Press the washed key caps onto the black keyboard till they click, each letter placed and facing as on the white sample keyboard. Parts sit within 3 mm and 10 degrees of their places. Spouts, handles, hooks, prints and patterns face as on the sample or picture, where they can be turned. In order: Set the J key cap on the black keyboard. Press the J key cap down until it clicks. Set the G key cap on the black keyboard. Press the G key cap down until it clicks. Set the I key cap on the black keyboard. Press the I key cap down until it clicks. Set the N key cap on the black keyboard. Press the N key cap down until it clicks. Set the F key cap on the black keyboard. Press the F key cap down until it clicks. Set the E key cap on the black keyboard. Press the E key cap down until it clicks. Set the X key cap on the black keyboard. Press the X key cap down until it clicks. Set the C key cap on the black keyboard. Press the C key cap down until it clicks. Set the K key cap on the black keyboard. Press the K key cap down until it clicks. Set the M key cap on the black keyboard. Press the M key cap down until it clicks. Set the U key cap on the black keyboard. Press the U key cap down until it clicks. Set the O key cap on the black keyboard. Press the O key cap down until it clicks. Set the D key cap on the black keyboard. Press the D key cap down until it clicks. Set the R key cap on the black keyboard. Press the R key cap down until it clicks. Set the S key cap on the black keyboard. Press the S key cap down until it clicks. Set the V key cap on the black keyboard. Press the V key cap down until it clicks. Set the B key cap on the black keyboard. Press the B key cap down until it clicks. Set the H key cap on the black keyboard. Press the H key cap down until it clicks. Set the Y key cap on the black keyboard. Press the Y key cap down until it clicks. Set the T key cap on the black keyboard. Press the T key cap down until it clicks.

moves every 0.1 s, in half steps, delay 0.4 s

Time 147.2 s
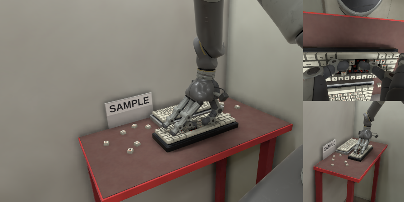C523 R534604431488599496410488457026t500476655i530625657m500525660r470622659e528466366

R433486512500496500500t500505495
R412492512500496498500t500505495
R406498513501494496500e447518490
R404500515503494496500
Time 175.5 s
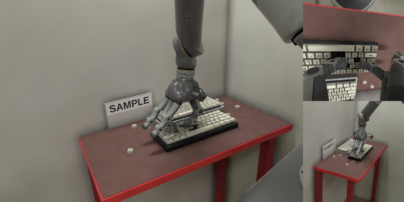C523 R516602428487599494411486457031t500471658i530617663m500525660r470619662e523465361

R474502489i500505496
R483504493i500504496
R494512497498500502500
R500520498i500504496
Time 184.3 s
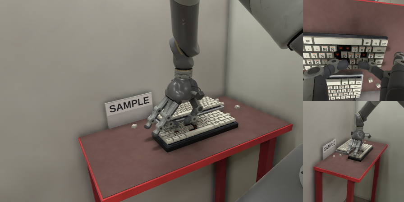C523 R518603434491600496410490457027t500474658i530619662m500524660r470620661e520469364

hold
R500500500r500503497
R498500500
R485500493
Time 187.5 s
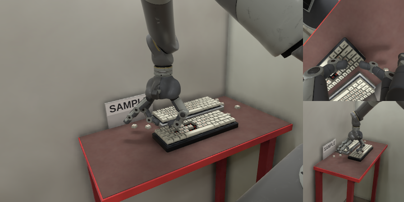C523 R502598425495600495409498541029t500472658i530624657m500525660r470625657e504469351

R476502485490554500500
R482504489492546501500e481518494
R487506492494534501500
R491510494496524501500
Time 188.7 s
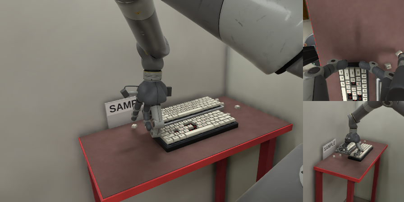C523 R491600419490598486470510595029t500472658i530624657m500525660r470625657e491479346

R490530498
R492530499
R496522499
R500512500
R500504500
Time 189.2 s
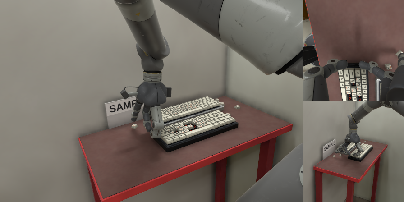C523 R491602419490598486469510595029t500472658i530624657m500525660r470625657e491480346

R495500495
R486500485
R474500473r500499501
R466500465e483498469
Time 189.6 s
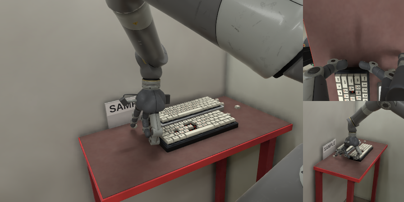C523 R490607419490599486469511595029t500472658i530624657m500525660r470625656e490483348

R461500460
R459502458
R457500456
R457500456
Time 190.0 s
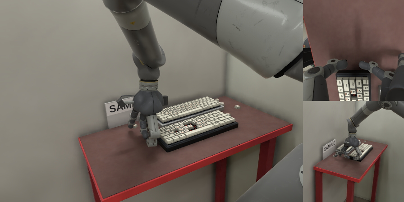C523 R487607416490599486469510595029t500472658i530624657m500525660r470625656e489482345

R457500456
R459500458e485498461
R462498463e486500465
R467500468e491500472
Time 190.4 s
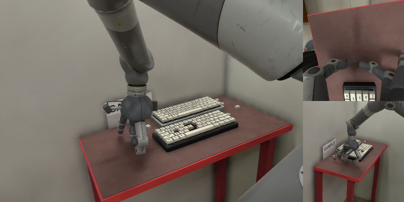C523 R478607406490599486469510595029t500473658i530624657m500525660r470624657e485480337

R478500478
R488500488
R495500495
hold
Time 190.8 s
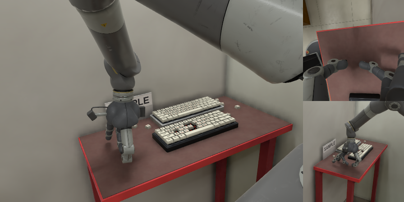C523 R469607397490599486469510595029t500473658i530624657m500525660r470624657e482480328

hold
R500490500
R500480500
R502474502500502500500
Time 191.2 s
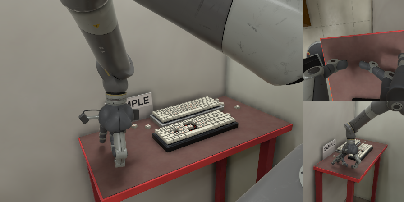C523 R465607394490599486469510595029t500473658i530624657m500525660r470624657e482479325

R501470508500508500500
R500472524505526497500
R498476542507546495500
R494486554507556493500e474534489
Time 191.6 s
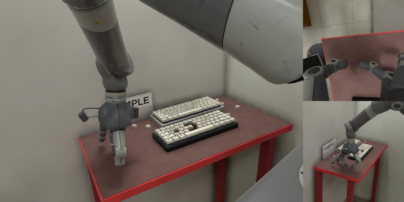C523 R465605394490599486469510595029t500473658i530624657m500525660r470624657e482478325

R495494560507560493500e467546492
R495500558508562491500
R495500558508562491500
R495502560506560491500
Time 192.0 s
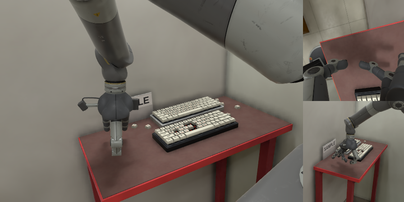C523 R465599399490599491489508599029t500473658i530624657m500525660r470624657e482477323

R495506558504560491500
R497516552504554491500
R496524544503544492500e483566525
R499530528501530496500
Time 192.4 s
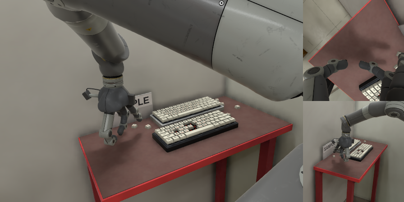C523 R464598412494600500536502593029t500473658i530624657m500525660r470624657e475489323

R499532514500514498500
R499522504
R500510500502500500500
hold
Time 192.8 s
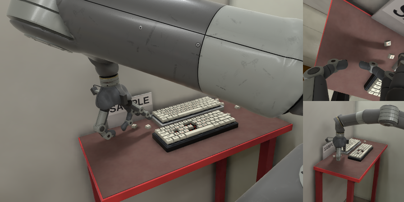C523 R463601424502600503570496571029t500473658i530624657m500525660r470624657e471503328

R500500500500500500500
R500500500
hold
R500498500
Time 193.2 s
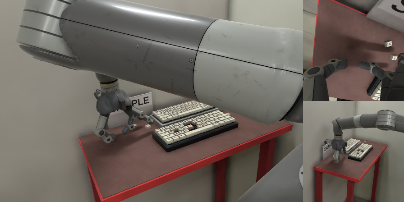C523 R463606426504600503575496567029t500473658i530624657m500525660r470624657e470507330

R500486500
R502474502500500502500
R501464508500494510500
R499462516501490518500
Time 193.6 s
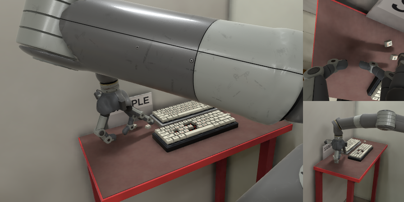C523 R463606426504600503575496566029t500473658i530624657m500525660r470624657e470508330

R498476520500490522500
R498494522498490522500
R499506516499492516500
R500508510500494510500
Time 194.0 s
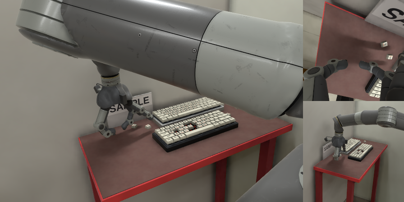C523 R463600427498600503573499569029t500473658i530624657m500525660r470624657e472503331

R499508504
R500506502500500502500
R500504500
hold
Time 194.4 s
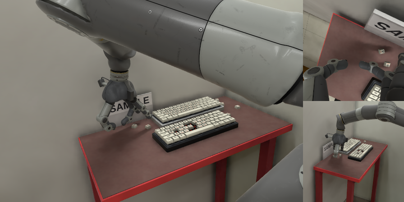C523 R462599431484599502567509573029t500473658i530624657m500525660r470624657e476497337

hold
R495516505
R490532510e492530511
R492534509
R497524504
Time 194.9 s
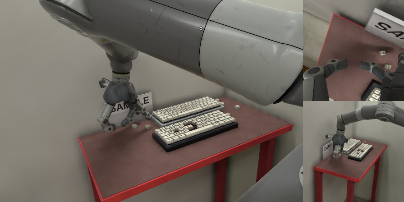C523 R462600431483599501567511574029t500473658i530624657m500525660r470624657e477497338

hold
R500504498
R495502493
R488500488
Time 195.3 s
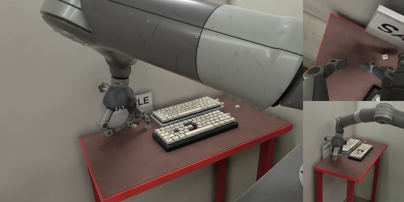C523 R461606433483599501567511574029t500473658i530624657m500525660r470624657e476502340

R476500475
R464500465
R457500458
R459500458e485502459
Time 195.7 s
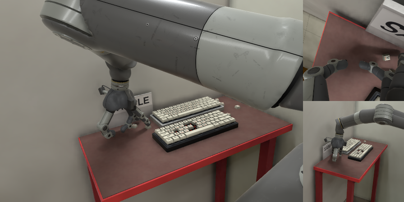C523 R461607432483599502567510574029t500473658i530624657m500525660r470625656e475502340

R459500458e485504459
R457500456e487502459
R457500456
R459500458
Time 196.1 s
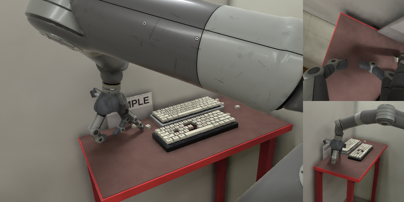C523 R453607425483599502567510574029t500473658i530624657m500525660r470625657e473501333

R462500463
R469500468
R478500478
R488498488
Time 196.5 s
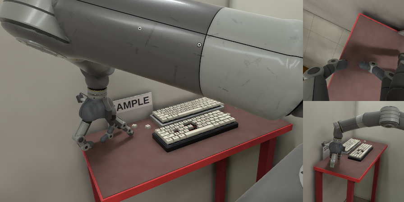C523 R444607416483599502567510574029t500473658i530624657m500525660r470625657e470502324

R495500493
R498500498
hold
hold
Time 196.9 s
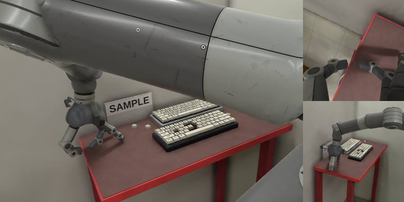C523 R437607409483599502567510574029t500473658i530624657m500525660r470625657e469502318

R502490500
R502480500
R504472503
R507470505500500498500e503490496
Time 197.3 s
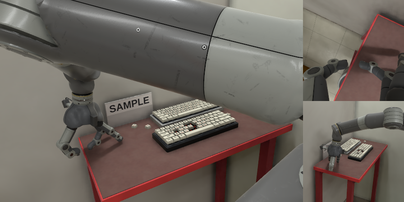C523 R436607408483599501567510574029t500473658i530624657m500525660r470625657e469502318

R525472519501504494500e501496504
R545478531500506490500e503498515
R558486541500508488500
R561494542501508486500
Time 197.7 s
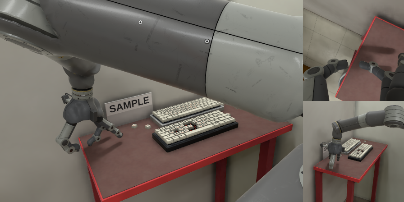C523 R437603408483599502567510574029t500473658i530624657m500525660r470625657e470499317

R561500542501508486500
R562504542501510486500
R554514538498508487500
R543524530498506489500e499532528
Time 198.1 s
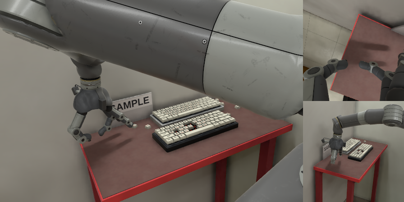C523 R447599415491600503571505570029t500473658i530624657m500525660r470625657e470499320

R529532520501504492500e495532517
R513532508501502496500e496524511
R504522503
R502510502
